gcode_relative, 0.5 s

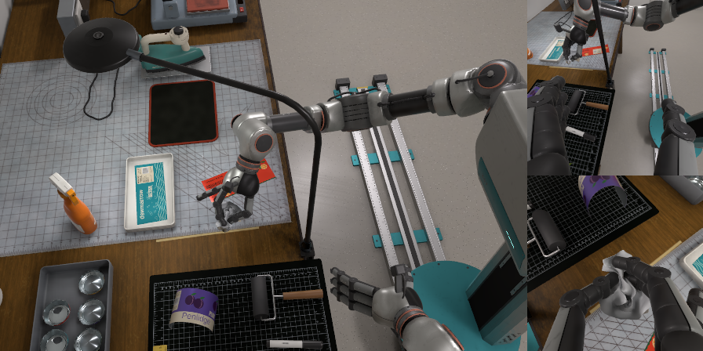R 739 -146 97, 39 52 -76, 84 -53 7, 2, tips 0 -3 141, 23 5 144, 0 16 144, -23 104 128. L 461 135 295, 17 -81 -56, -99 -12 -12, 126, tips 0 76 145, 23 -74 147, 0 -74 147, -23 -74 147. Camera 708 529 1281, -5 -56 -83, -99 12 -2

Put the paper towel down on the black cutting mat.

T1 G91 G1 X10.6 Y106.6 Z-10.6 A0.2 B0.0 C13.5 S0.0
